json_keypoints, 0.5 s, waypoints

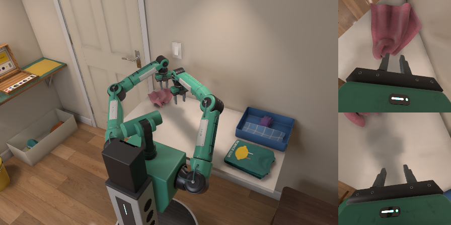R 608 119 902, 0 -1 -100, 81 -58 0, 51. L 705 297 904, 1 1 -100, 73 -68 0, 30. Base. Camera -643 -562 1952, 66 41 -63, 49 -87 -5
{"right": {"points": [608.0, 120.5, 1021.9, 579.0, 139.6, 901.8, 636.4, 98.7, 902.1]}, "left": {"points": [704.0, 296.2, 1023.9, 723.6, 280.2, 904.0, 687.1, 314.3, 903.9]}, "base": [0.0, 0.0, 0.000]}

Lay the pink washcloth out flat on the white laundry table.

{"right": {"points": [607.6, 119.6, 1022.5, 578.6, 139.0, 902.4, 636.0, 98.0, 902.6]}, "left": {"points": [703.2, 295.2, 1024.8, 722.9, 279.3, 904.9, 686.4, 313.4, 904.8]}, "base": [-13.8, 121.2, 0.000]}
